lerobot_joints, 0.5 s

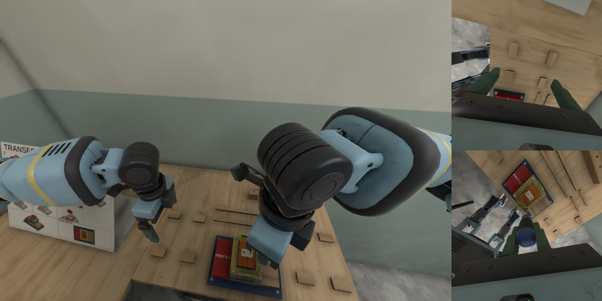R joints 114 27 -76 132 101 -100 -128, 308 -80 239, 0 -1 -100, 81 -58 0, 29. L joints 110 44 -93 118 85 -87 -24, 426 175 131, 0 0 -100, 99 -15 0, 106. Torso joints 440. Head 0 38. Camera 181 0 565, 79 0 -62, 0 -100 0
{"right_j1.pos": 113.7, "right_j2.pos": 26.8, "right_j3.pos": -76.1, "right_j4.pos": 131.8, "right_j5.pos": 100.5, "right_j6.pos": -100.5, "right_j7.pos": -128.2, "right_grip.pos": 26, "left_j1.pos": 109.6, "left_j2.pos": 43.8, "left_j3.pos": -92.8, "left_j4.pos": 118.0, "left_j5.pos": 85.3, "left_j6.pos": -86.9, "left_j7.pos": -24.4, "left_grip.pos": 97, "t1.pos": 440.2, "pan.pos": 0.0, "tilt.pos": 38.1}

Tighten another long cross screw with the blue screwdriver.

{"right_j1.pos": 116.8, "right_j2.pos": 27.8, "right_j3.pos": -78.8, "right_j4.pos": 132.2, "right_j5.pos": 101.5, "right_j6.pos": -97.5, "right_j7.pos": -77.5, "right_grip.pos": 0, "left_j1.pos": 110.0, "left_j2.pos": 43.9, "left_j3.pos": -92.6, "left_j4.pos": 118.2, "left_j5.pos": 85.6, "left_j6.pos": -87.1, "left_j7.pos": -24.3, "left_grip.pos": 97, "t1.pos": 438.4, "pan.pos": 0.0, "tilt.pos": 38.1}
